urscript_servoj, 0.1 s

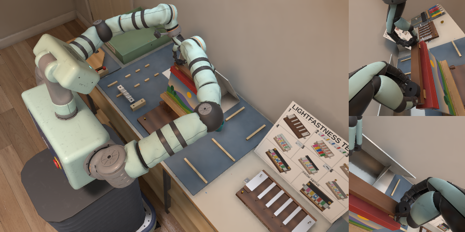R joints 108 43 -81 84 116 -106 111, 551 -71 319, -22 -1 -98, 95 -24 -21, 22, tips 13 21 105, 18 54 105, 4 57 106. L joints 85 44 -49 75 127 -97 23, 550 79 321, -21 0 -98, -50 86 11, 20, tips 11 -24 104, 17 -58 106, 4 -55 105. Torso joints 274. Base. Camera -46 -626 1192, 37 45 -81, 78 -62 1
servoj([1.8772, 0.7421, -1.4083, 1.4695, 2.0317, -1.8548, 1.9289]) # right
rq_move(187) # right
set_thumb([0.013, 0.021, 0.105]) # right
set_index([0.018, 0.054, 0.105]) # right
set_middle([0.004, 0.057, 0.106]) # right
servoj([1.4858, 0.7624, -0.8542, 1.3161, 2.2243, -1.7001, 0.3939]) # left
rq_move(190) # left
set_thumb([0.011, -0.024, 0.104]) # left
set_index([0.017, -0.058, 0.106]) # left
set_middle([0.004, -0.055, 0.105]) # left
set_torso([0.274])
set_base([0.000, 0.000, 0.0000])

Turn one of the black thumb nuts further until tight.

servoj([1.8926, 0.7289, -1.4277, 1.4538, 2.0471, -1.8738, 1.9657]) # right
rq_move(235) # right
set_thumb([0.020, 0.036, 0.101]) # right
set_index([0.017, 0.049, 0.103]) # right
set_middle([0.004, 0.050, 0.103]) # right
servoj([1.4859, 0.7606, -0.8559, 1.3139, 2.2324, -1.7055, 0.3937]) # left
rq_move(237) # left
set_thumb([0.009, -0.036, 0.100]) # left
set_index([0.017, -0.043, 0.102]) # left
set_middle([0.004, -0.051, 0.103]) # left
set_base([0.000, 0.000, 0.0002])
